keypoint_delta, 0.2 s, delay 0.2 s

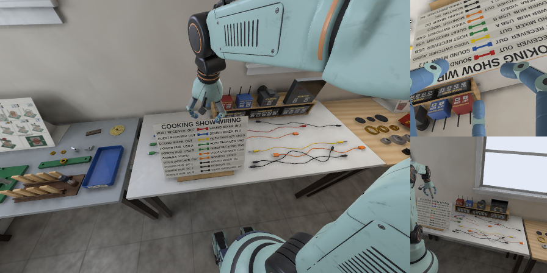R 5 332 384, -3 98 18, -77 -14 62, 69, tips 0 -49 146, 34 20 147, -34 20 147. Base. Head -8 51. Camera 696, 0 78 63, 100 0 0

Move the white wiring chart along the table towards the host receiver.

R496511503466499519530496510t500519500i490495500m510495500 B500500500
